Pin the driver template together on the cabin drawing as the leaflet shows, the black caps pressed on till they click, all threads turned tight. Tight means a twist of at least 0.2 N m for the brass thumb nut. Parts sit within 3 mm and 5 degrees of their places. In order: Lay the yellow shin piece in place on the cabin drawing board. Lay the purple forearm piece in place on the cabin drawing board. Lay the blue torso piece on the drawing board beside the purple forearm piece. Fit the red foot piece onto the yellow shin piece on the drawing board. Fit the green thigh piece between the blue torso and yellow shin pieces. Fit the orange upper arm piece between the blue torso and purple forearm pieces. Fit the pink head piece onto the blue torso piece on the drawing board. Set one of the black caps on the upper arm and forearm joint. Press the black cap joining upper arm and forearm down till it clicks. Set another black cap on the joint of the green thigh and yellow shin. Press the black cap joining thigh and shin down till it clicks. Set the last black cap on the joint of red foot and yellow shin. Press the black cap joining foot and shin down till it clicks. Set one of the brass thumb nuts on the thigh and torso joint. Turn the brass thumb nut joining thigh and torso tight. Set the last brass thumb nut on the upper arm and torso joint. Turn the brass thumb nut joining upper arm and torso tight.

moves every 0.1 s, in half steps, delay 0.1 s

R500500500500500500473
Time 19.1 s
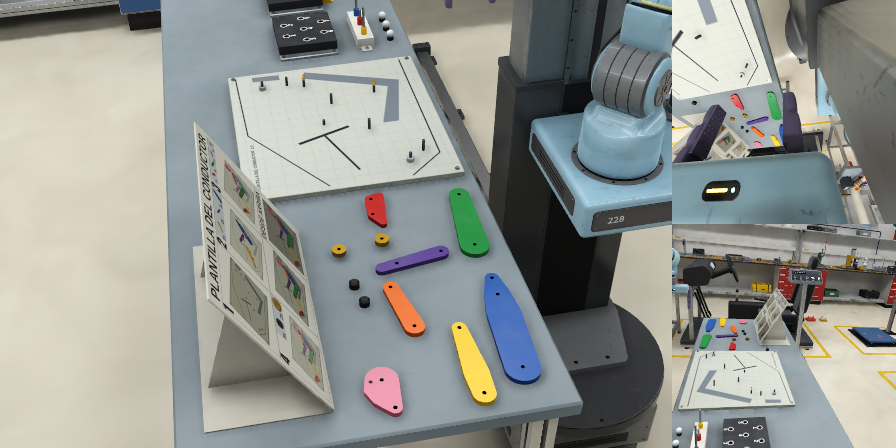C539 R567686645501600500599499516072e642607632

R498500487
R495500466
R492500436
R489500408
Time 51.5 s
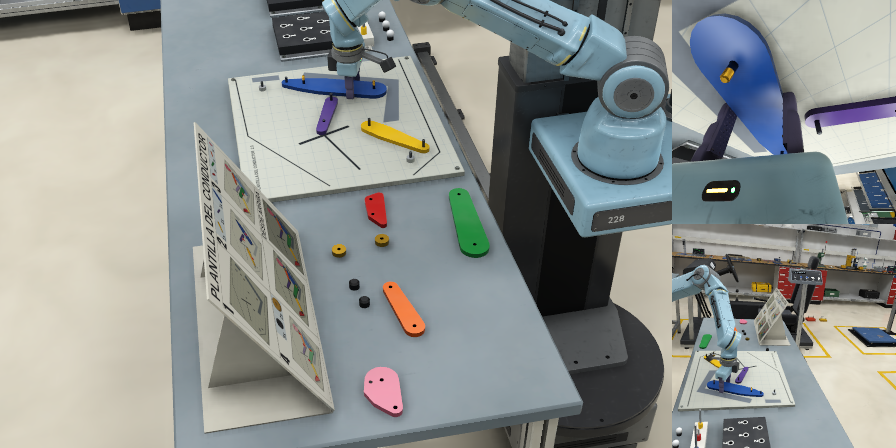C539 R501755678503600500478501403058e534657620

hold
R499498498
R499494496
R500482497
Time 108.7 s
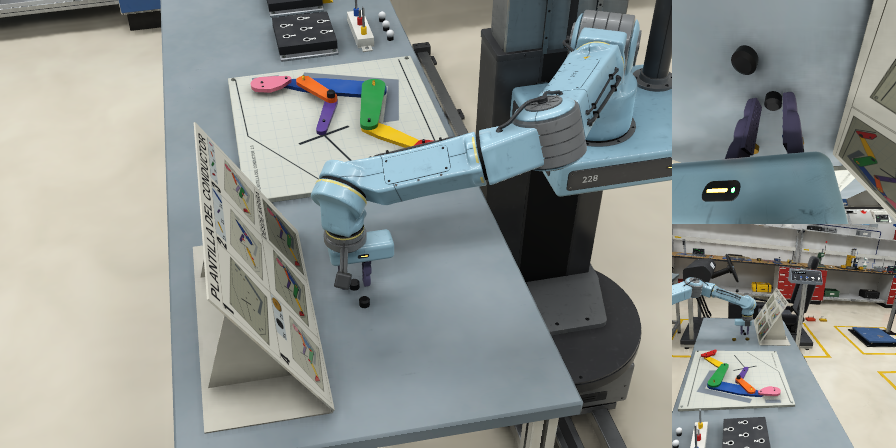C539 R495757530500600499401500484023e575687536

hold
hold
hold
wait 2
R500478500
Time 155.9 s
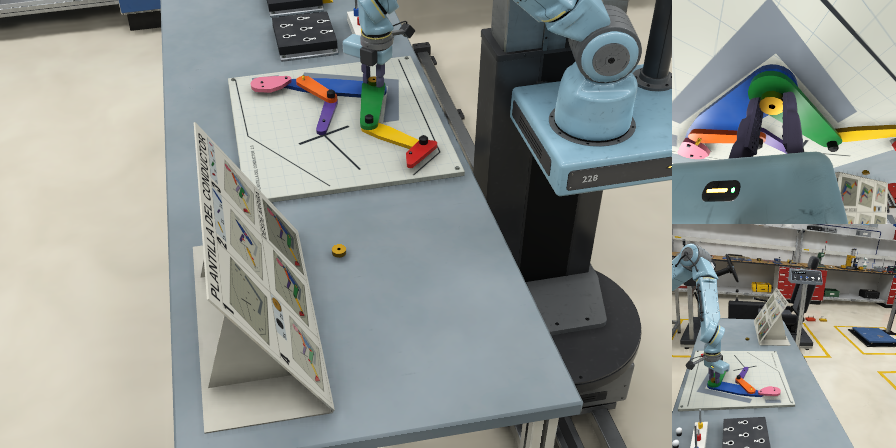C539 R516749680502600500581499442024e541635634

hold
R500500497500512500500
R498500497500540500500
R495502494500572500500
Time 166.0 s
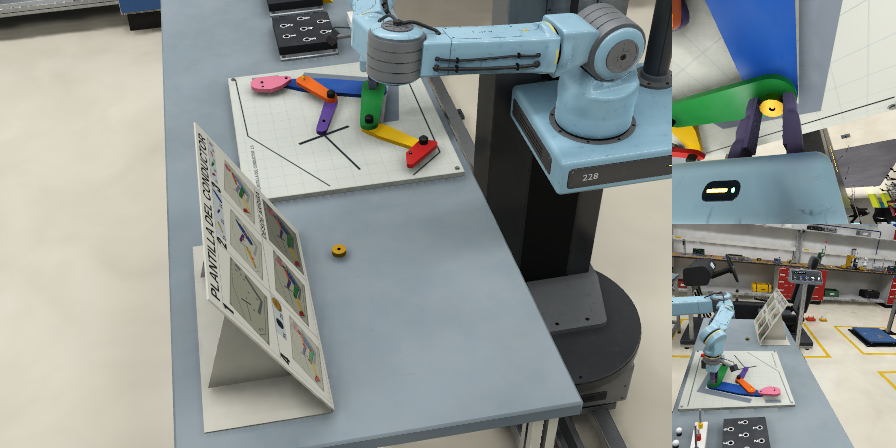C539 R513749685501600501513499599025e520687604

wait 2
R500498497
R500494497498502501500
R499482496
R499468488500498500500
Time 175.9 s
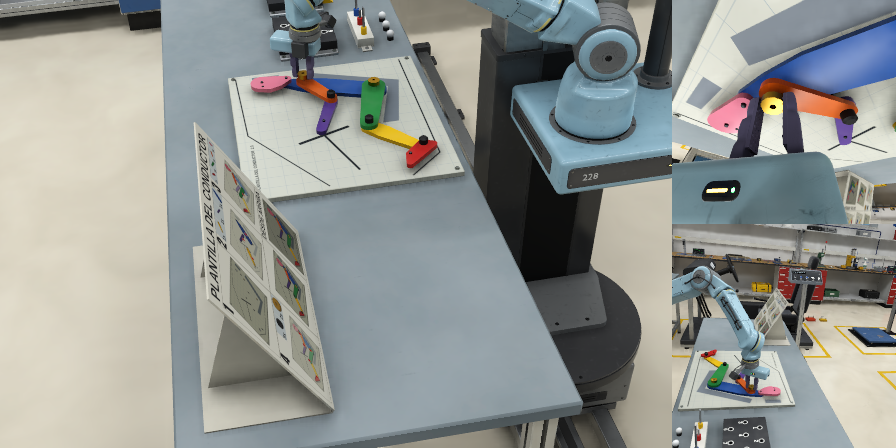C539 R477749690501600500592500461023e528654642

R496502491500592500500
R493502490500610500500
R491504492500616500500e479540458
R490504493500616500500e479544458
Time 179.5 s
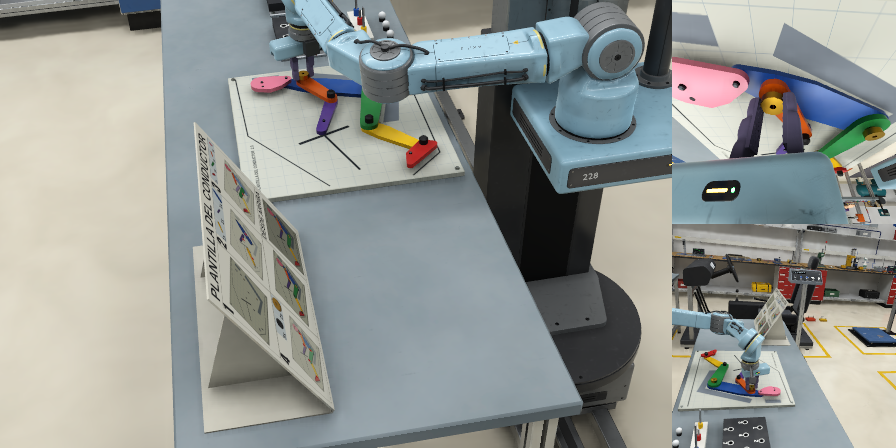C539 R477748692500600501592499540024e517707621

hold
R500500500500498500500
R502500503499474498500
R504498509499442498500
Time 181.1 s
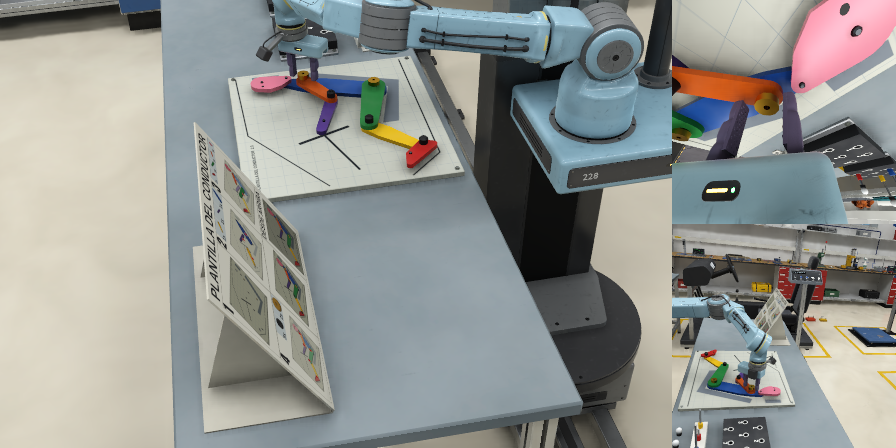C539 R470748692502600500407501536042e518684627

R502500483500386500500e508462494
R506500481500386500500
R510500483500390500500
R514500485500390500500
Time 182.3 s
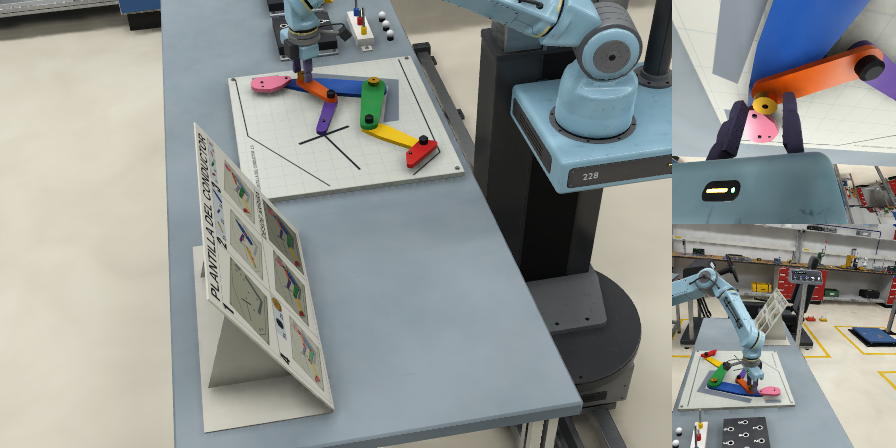C539 R477749687501600500559500419042e526656636

R498504514502422499460
R496502508500458500460
R500500503498488501460
R500500500500500500467
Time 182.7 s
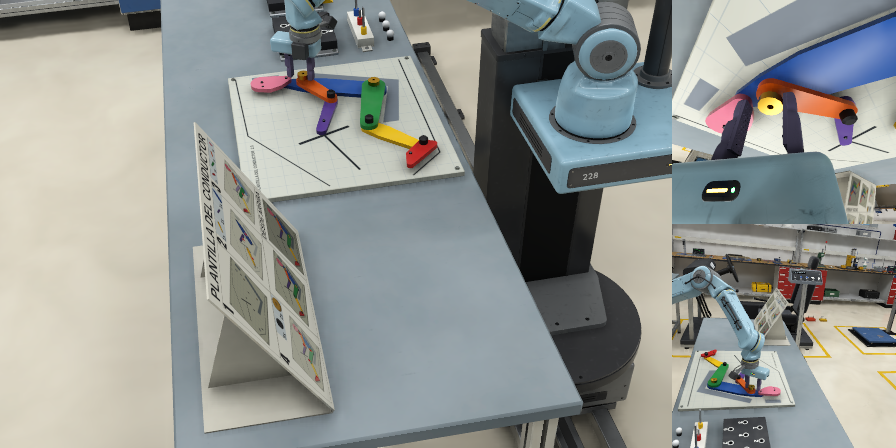C539 R478749690501600501593499464032e528654642

hold
hold
R503500498500508500500
R502500496500536500500
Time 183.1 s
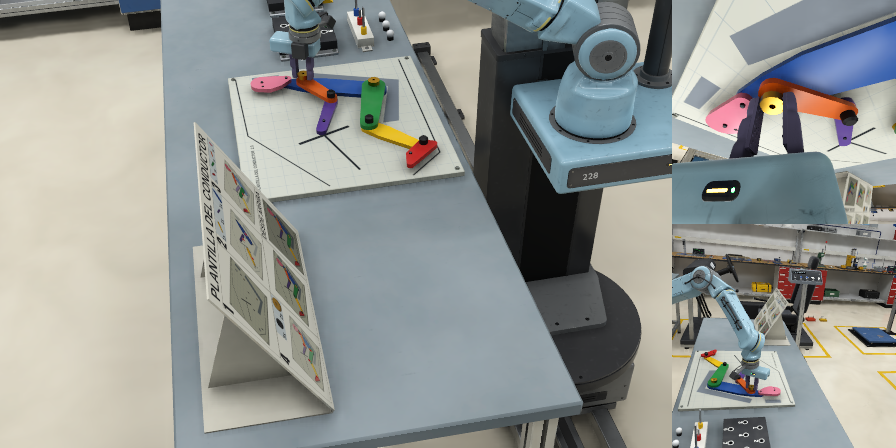C539 R477749690501600501594499465023e528654643

R498500494500570500500
R496500491500598500500
R494500492500614500500e480532457
R492502493500620500500e479540456
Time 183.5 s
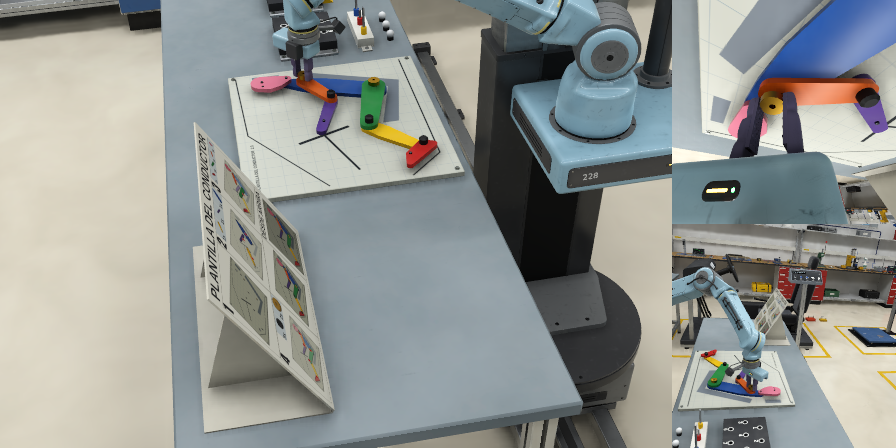C539 R476749689501600501569500427023e527657638

R491502494500620500500e481542462
R490502497500618500500e482542469
R490502500500618500500e484544472
R491502502500616500500e486544478
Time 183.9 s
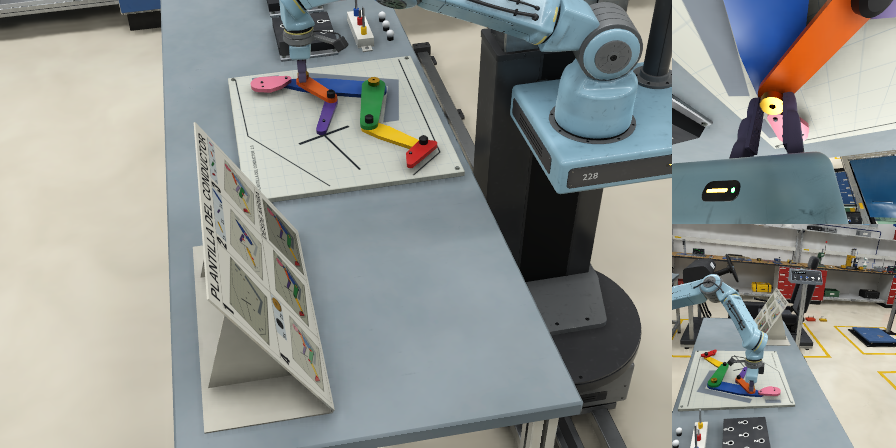C539 R474749688501600501488501401023e522665630

R492502503500618500500e487546482
R494502505500616500500e488544487
R495502506500614500500e489546488
R498502507500616500500
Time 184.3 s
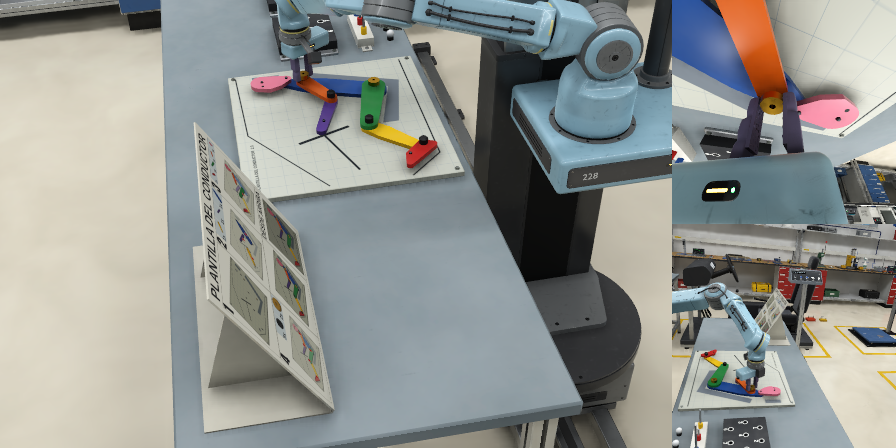C539 R472749690501600501417501444023e520674627

R499502508500616500500
R502502509500616500500
R503502508500614500500e494540495
R505502506500616500500e494546492
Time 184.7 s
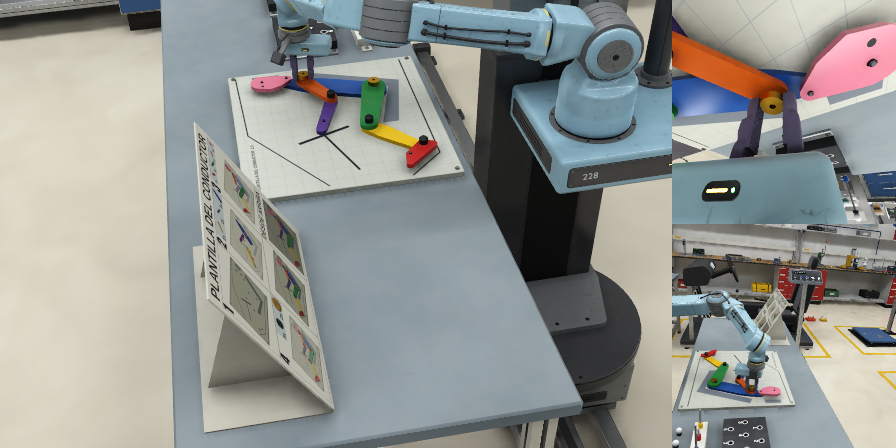C539 R472749692501600500403501525023e518682626

R508502504502614499500e496540491
R510502503502614499500e495538494
R511502502500614500500e497538492
R510500500500614500500e498538491
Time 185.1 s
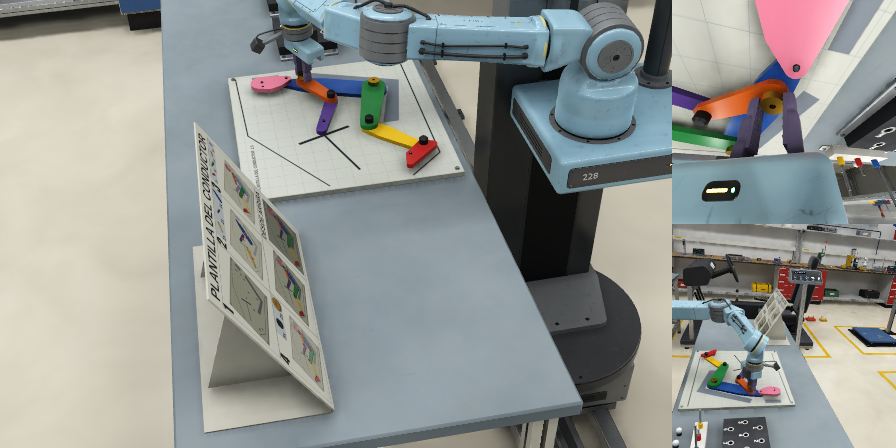C539 R473749694502600500456500590023e517691625

R510500497502616499500e499542488
R512500496502614499500e500538487
R510500493502612499500
R510500493502610499500
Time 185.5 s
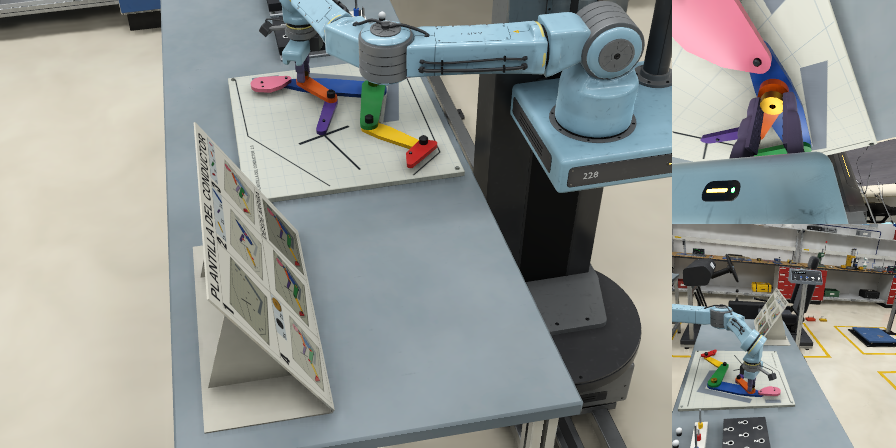C539 R475749694502600500539500592023e517699623

R507500492503596500500e501540492
R505500494503574500500
R502500496502540499500
hold
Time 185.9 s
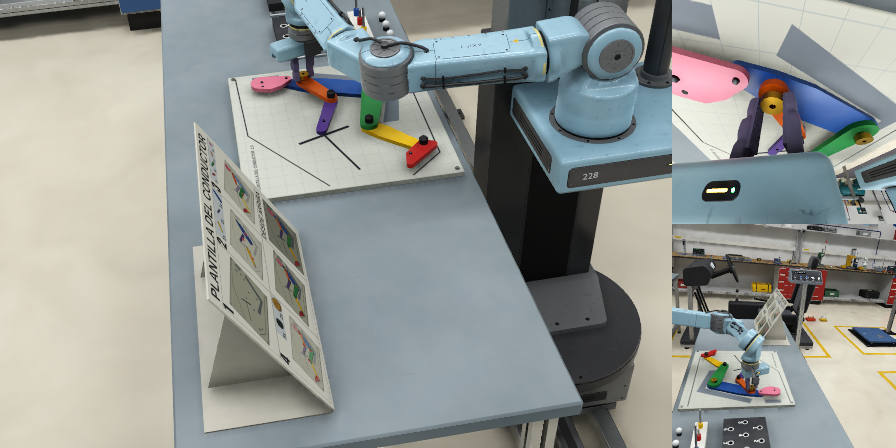C539 R477749692501600500589499545023e517706621

hold
R500500500500498500519
hold
hold
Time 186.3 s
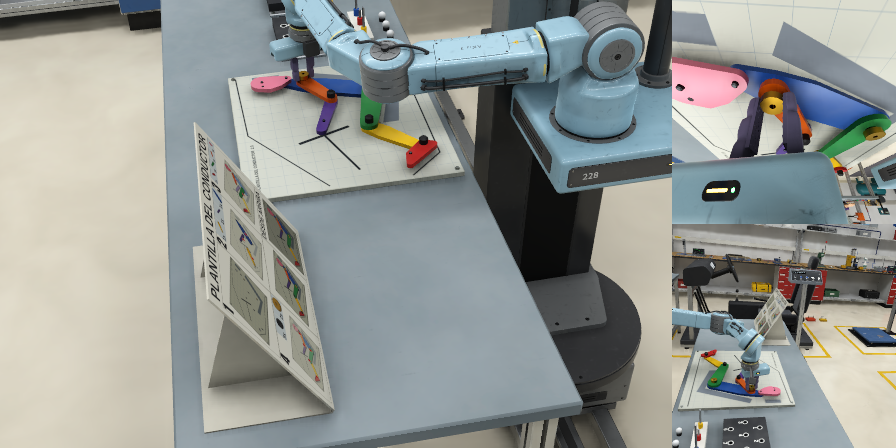C539 R477749692501600500592499540025e517707621

hold
R500500500
R502498503500478500500
R506498511500446500500
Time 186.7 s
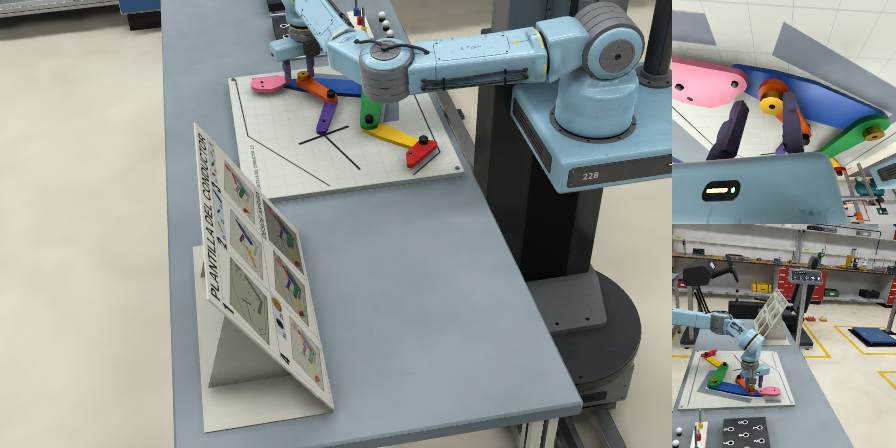C539 R477749692501600500591499541042e517707621

R501496514500416500500e497470512
R492498516500398500500e498466517
R487500512499388498500
R482498506499384498500e500464517
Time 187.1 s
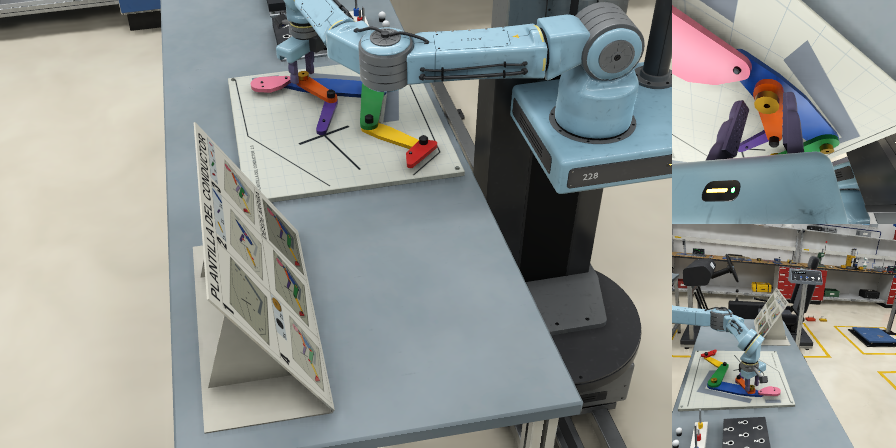C539 R477748695501600500555499584042e517700623

R481498502500384500500
R480502497498382501500
R480500493498382501500
R482498489500382500500e502466509
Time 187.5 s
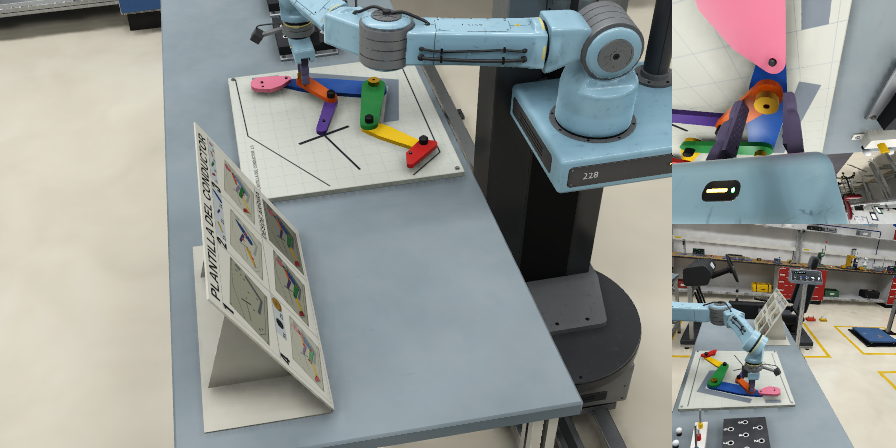C539 R473749696501600500470500595042e517692627

R486500485500384500500e502472503
R491500484500384500500e503470500
R494498482500388500500e505464496
R498500481500388500500e505464496
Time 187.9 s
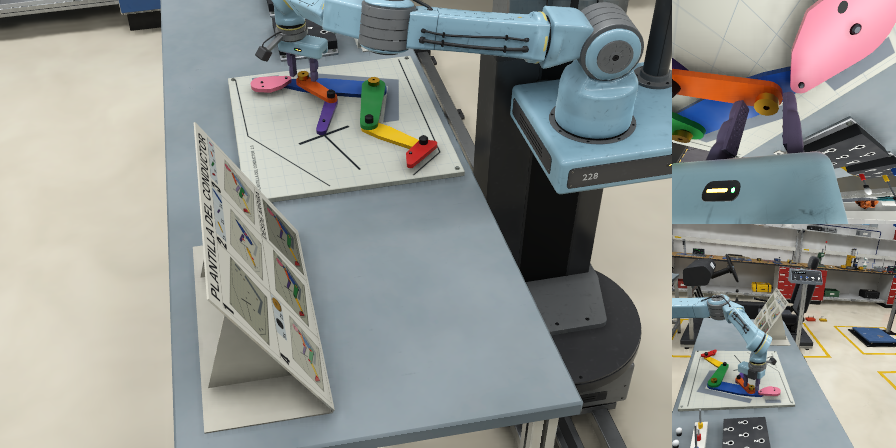C539 R470749693501600500407501537042e518685627

R503500480499386498500e508462494
R506500481499388498500
R507500482500388500500
R513500488500388500500
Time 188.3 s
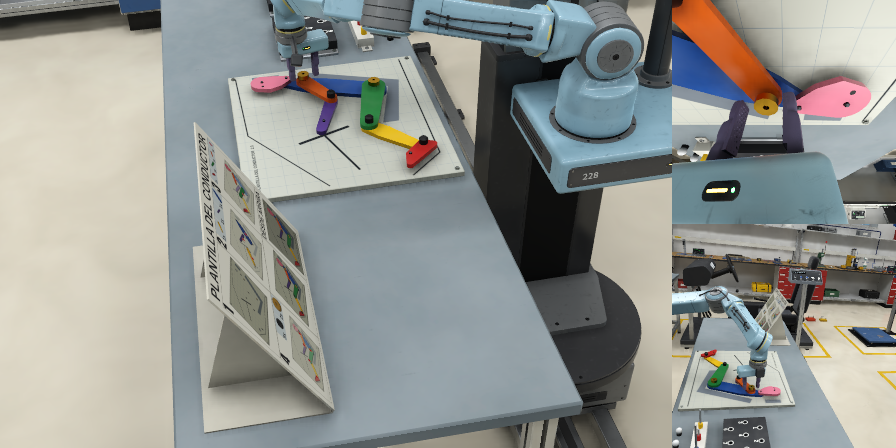C539 R470749689502600500411501455042e519676627

R516498488500388500500e512456503
R517498492500388500500e515458506
R519500496500386500500
R518500501500388500500
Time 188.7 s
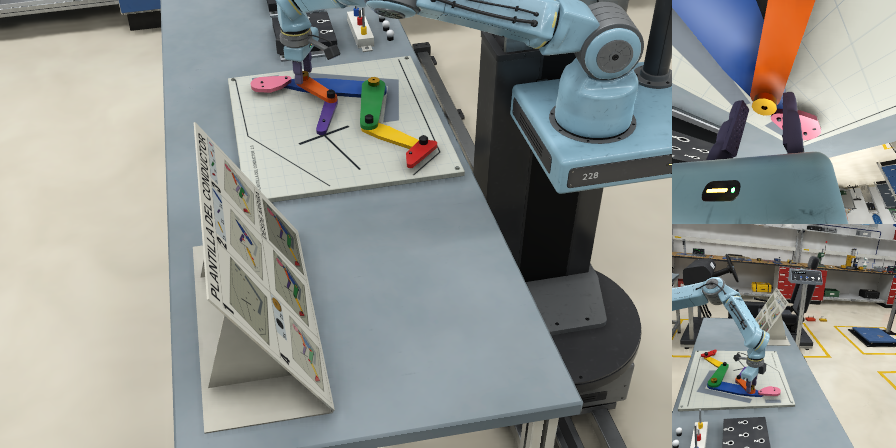C539 R473749686501600500465501406042e522666628

R518498504500388500500
R517500510500386500500
R514500515500386500500e517470540
R506502515500400500500e512482536
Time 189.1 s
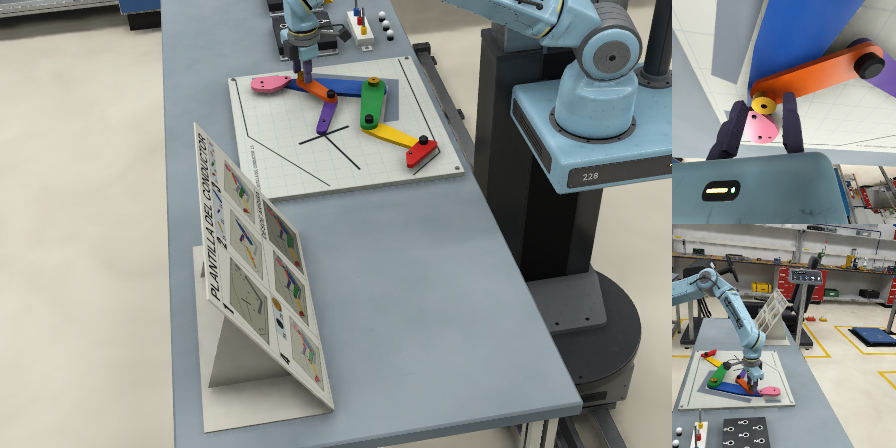C539 R477749687501600500557500418042e526657636

R498502514500420500460
R497502510500454500460
R499500506500484500460
R500500500
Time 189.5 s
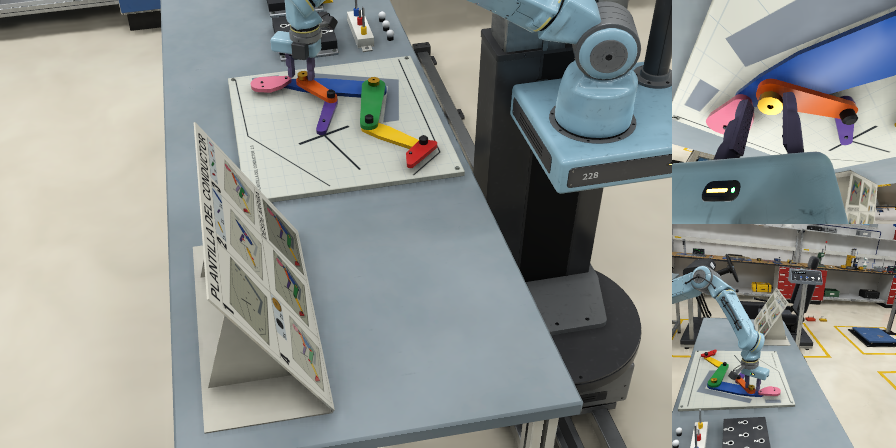C539 R478749689501600500592499462036e528654642

hold
hold
R503500498500508500500
R502500496500534500500
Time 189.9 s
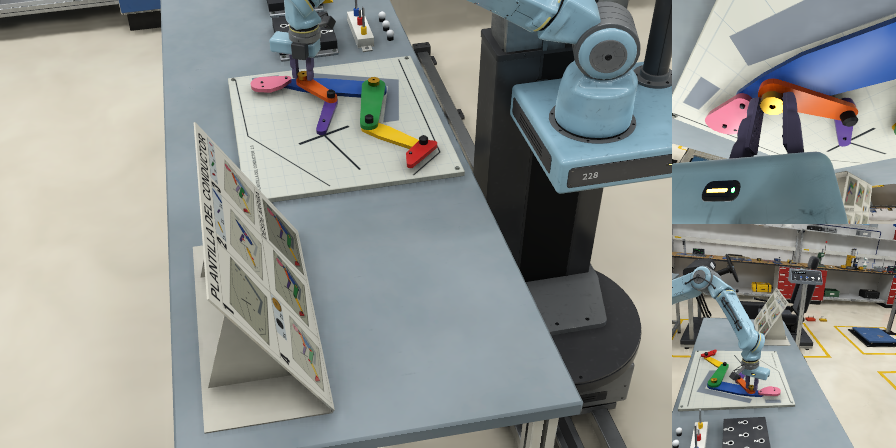C539 R477749690501600501594499465023e528654643

R498500494500566500500
R496500491500594500500
R493500490500610500500e482532456
R491500492500618500500e479538456
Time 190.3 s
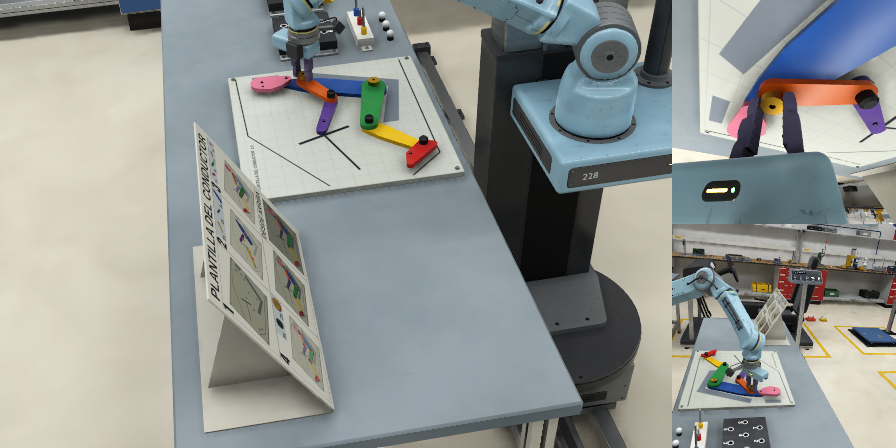C539 R476749689501600500570500429023e526657638

R491502494500618500500e481540462
R490502497500616500500e483540468
R492502499502616499500e484544472
R491502502502616499500
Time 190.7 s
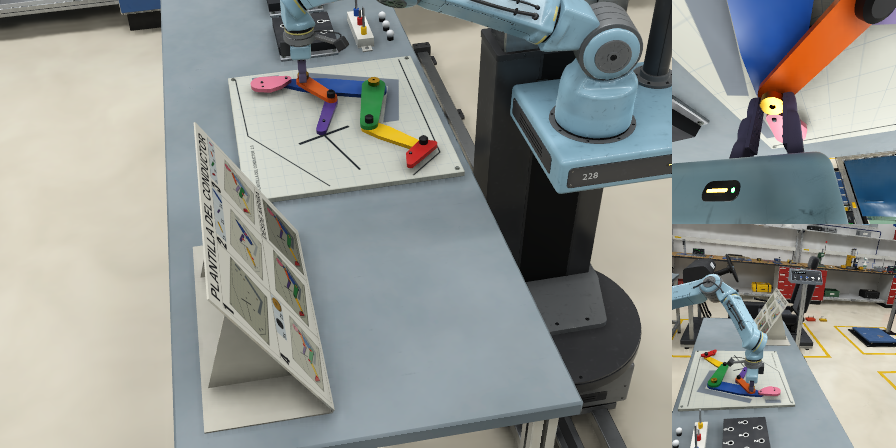C539 R474749688501600500492501400023e523665631

R492502503500616500500
R494502505500616500500e486546485
R495502506500616500500e488548487
R498502507500616500500e488546491
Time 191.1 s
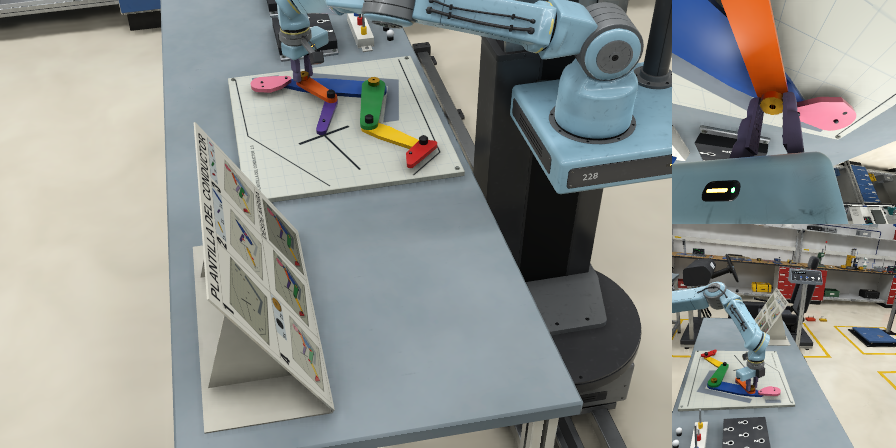C539 R472749690501600501420501440023e520674627

R499502508500614500500
R502502509500616500500
R503502508500616500500e494542495
R505502506500614500500e496542491
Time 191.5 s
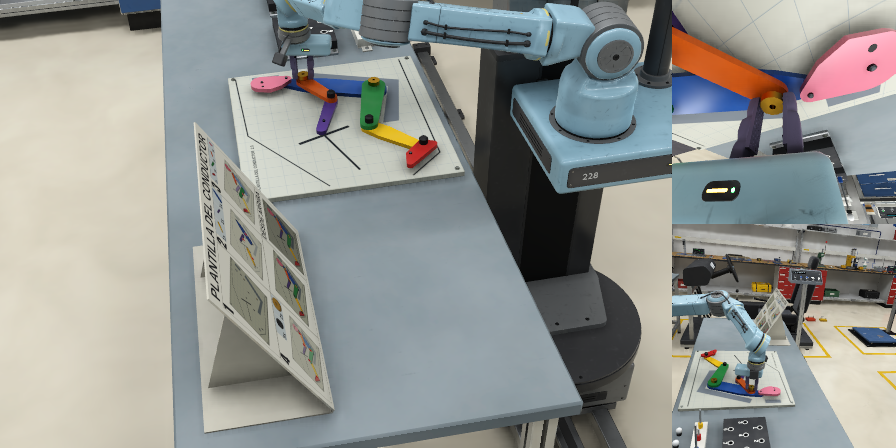C539 R471749692501600501402501521023e518682626

R506502505500614500500e495540494
R508502504500616500500e497540492
R511500502500614500500e497542490
R511500502500616500500
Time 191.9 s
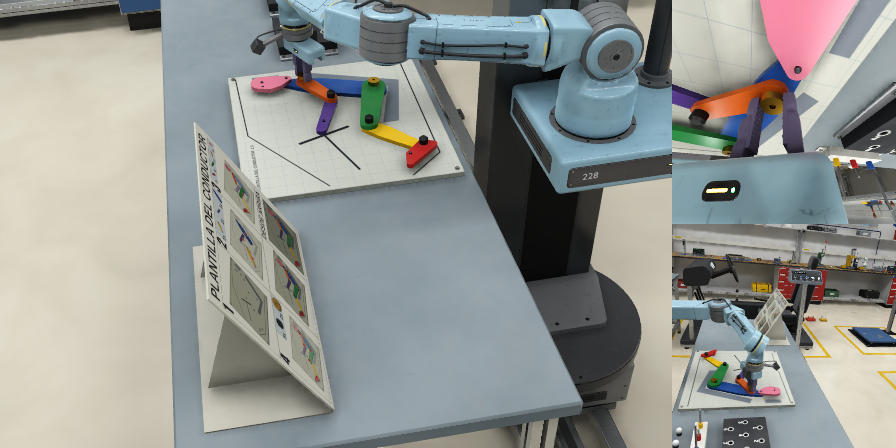C539 R473749694501600500443501582023e517691625

R512500499502616499500
R512500496502614499500
R511500494502614499500e502540486
R510500493502612499500e503548488
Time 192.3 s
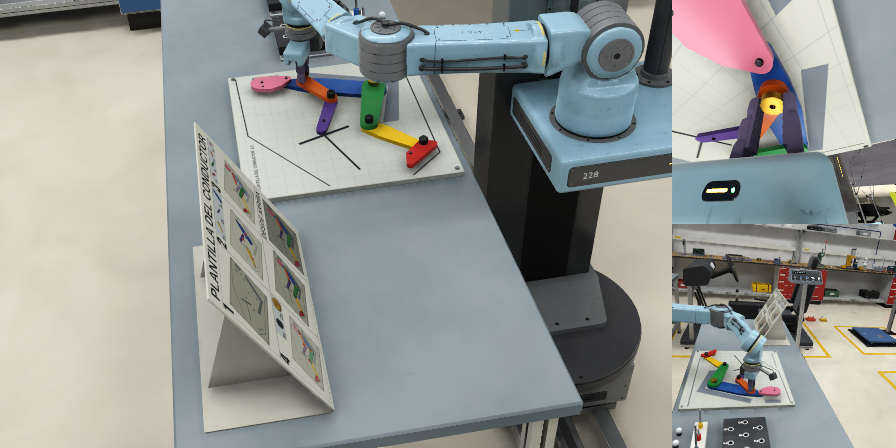C539 R475749694501600500535500594023e517698623

R508500491502600499500
R505500494502580499500
R504500495502544499500
R502500499502514499500
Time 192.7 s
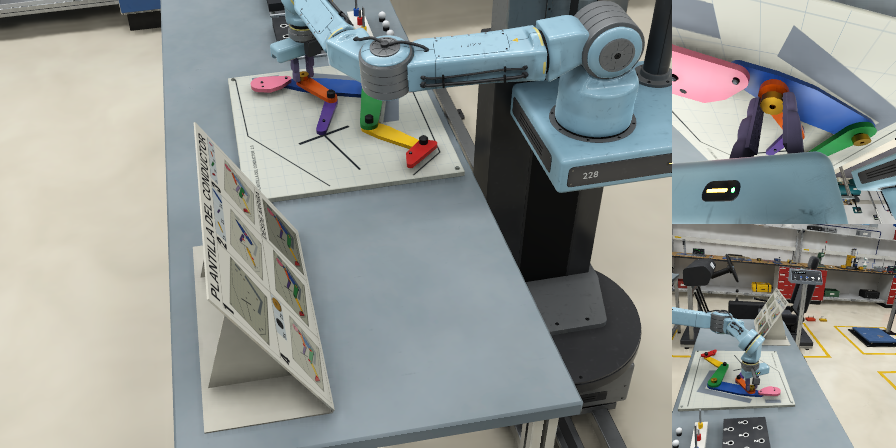C539 R477749692501600500589499546023e517706622

R502500499
hold
R500500500500500500500
hold
hold
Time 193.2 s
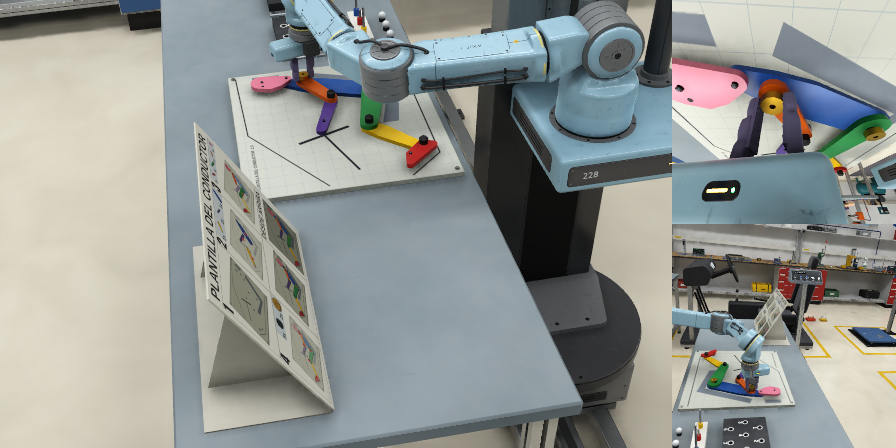C539 R477749692501600500592499540023e517707622

hold
R500500500500498500519
hold
R500500500500500500500
hold
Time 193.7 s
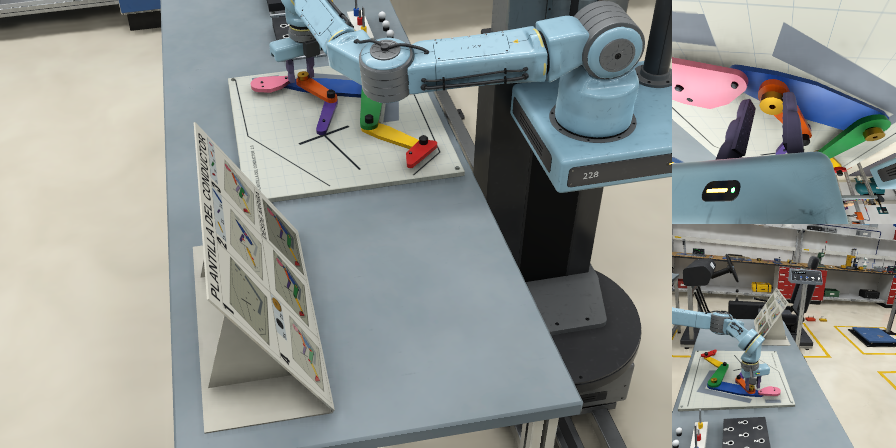C539 R477749692501600500591499540040e517707622

R500500500500498500500
R502498506500474500500
R506496511500442500500
R501496514500414500500
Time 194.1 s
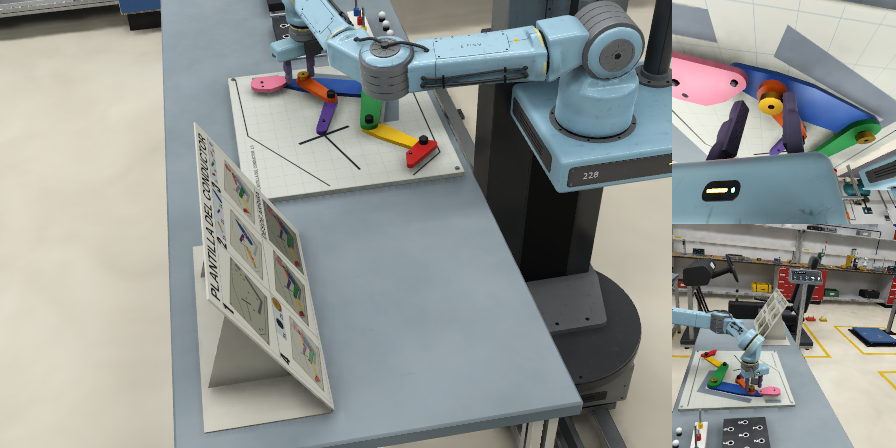C539 R477749693501600500585499553042e517706622

R492498513500396500500e498464514
R486500511500388500500e499470518
R482500506500384500500e499464518
R480500500499384498500e500460517
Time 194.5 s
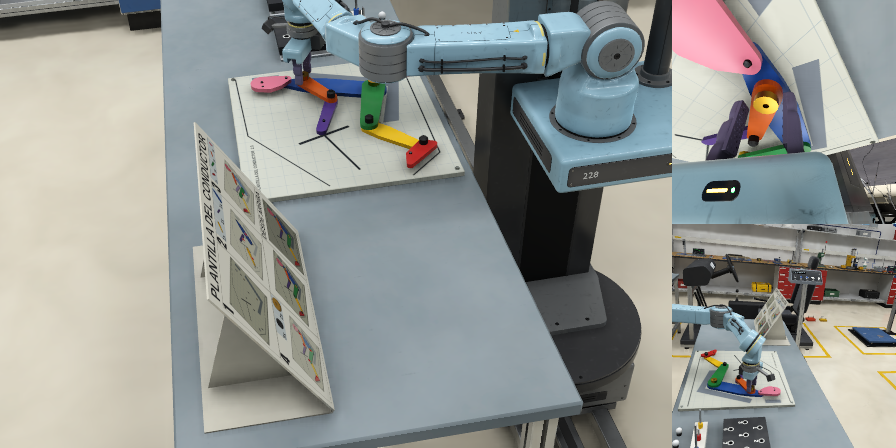C539 R476749696501600500533499594042e517698624

R480500497499382498500e502464513
R482498493498382501500e502468509
R483500488498382501500e502468506
R486502485500384500500e502468503
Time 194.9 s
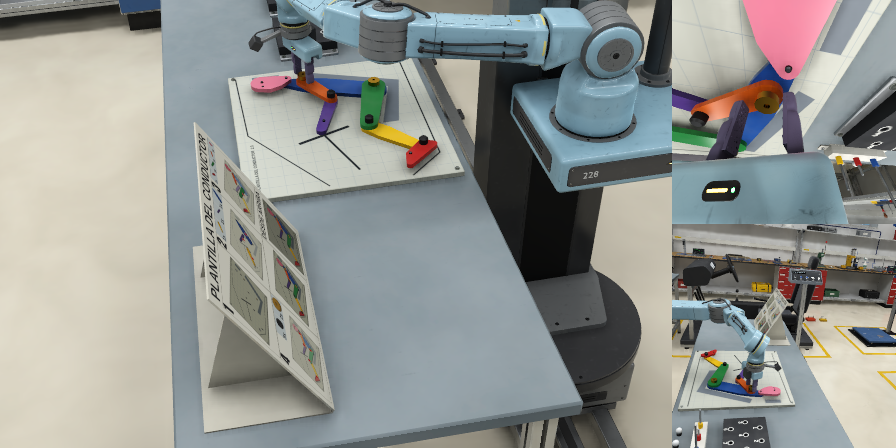C539 R472749695501600500438501579042e517690627

R490500483500386500500e503466500
R494498482500386500500e505464496
R498498481500386500500e505462496
R503500480499388498500e508462494
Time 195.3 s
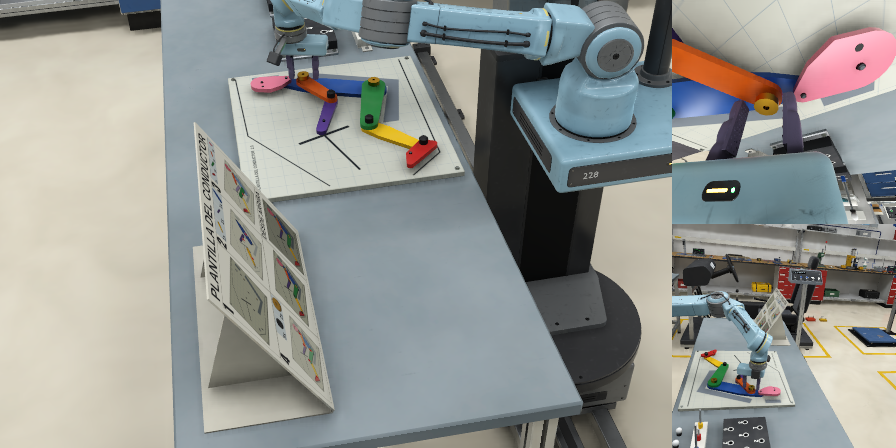C539 R469749691501600501400501504042e518683627

R506500481500388500500
R508500484500388500500
R513498488500388500500
R516500491500388500500e514456505
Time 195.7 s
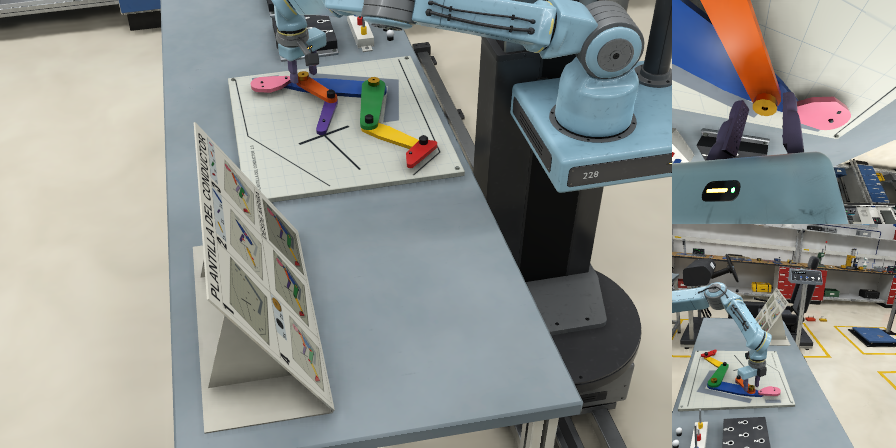C539 R471749687501600500431501428042e520673627

R518500491500388500500e513458508
R519500496502386499500e515456516
R518498501500388500500e518456524
R519498506500386500500
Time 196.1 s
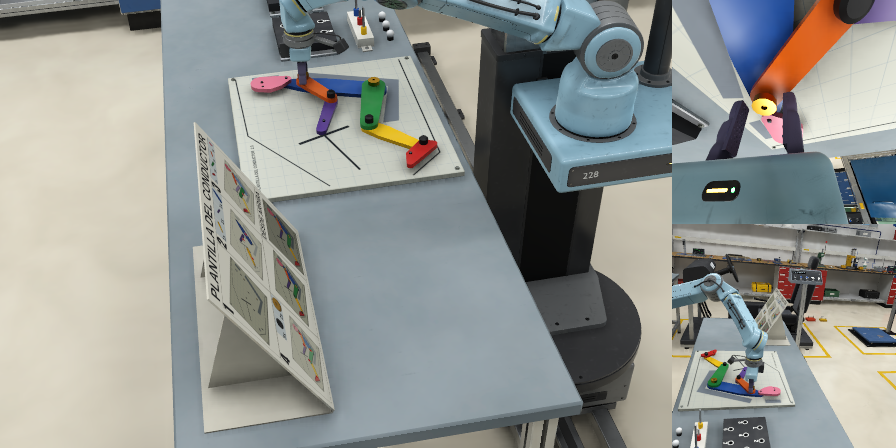C539 R475749686501600501509501400042e523663629

R517500510500386500500
R512500513500388500500
R505502516500400500500
R498502514500422500460
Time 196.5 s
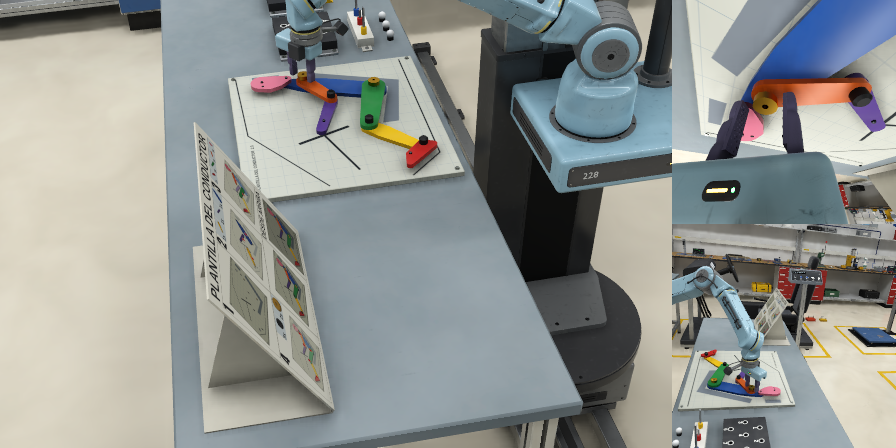C539 R478749688501600500580499440042e527655638

R497502510500458500460
R500500503500488500460
hold
hold
